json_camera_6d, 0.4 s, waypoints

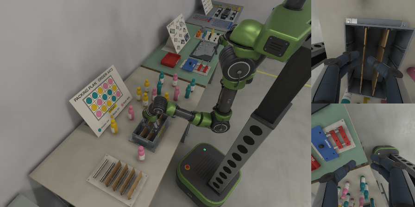R 523 -406 1509, -4 70 71, 73 51 -46, 34, tips 0 -26 145, 12 25 147, -12 25 147. L -27 155 1142, 7 74 67, -88 -27 38, 18, tips 0 18 145, 12 -17 147, -12 -17 147. Base. Camera 1018, 4 -70 -71
{"right": {"position": [0.523, -0.406, 1.509], "rotation": [0.679, -0.505, 0.533, 0.733, 0.505, -0.455], "gripper": 0.034, "thumb": [0.000, -0.026, 0.145], "index": [0.012, 0.025, 0.147], "middle": [-0.012, 0.025, 0.147]}, "left": {"position": [-0.027, 0.155, 1.142], "rotation": [-0.461, 0.618, -0.637, -0.885, -0.266, 0.382], "gripper": 0.018, "thumb": [0.000, 0.018, 0.145], "index": [0.012, -0.017, 0.147], "middle": [-0.012, -0.017, 0.147]}, "base": [0.000, 0.000, 0.000]}

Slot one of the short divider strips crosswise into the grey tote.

{"right": {"position": [0.523, -0.406, 1.509], "rotation": [0.679, -0.505, 0.533, 0.733, 0.505, -0.455], "gripper": 0.034, "thumb": [0.000, -0.026, 0.145], "index": [0.012, 0.026, 0.147], "middle": [-0.012, 0.026, 0.147]}, "left": {"position": [-0.038, 0.070, 1.165], "rotation": [-0.568, 0.570, -0.593, -0.821, -0.344, 0.455], "gripper": 0.019, "thumb": [0.000, 0.019, 0.145], "index": [0.012, -0.018, 0.147], "middle": [-0.012, -0.017, 0.147]}, "base": [0.000, 0.000, 0.000]}
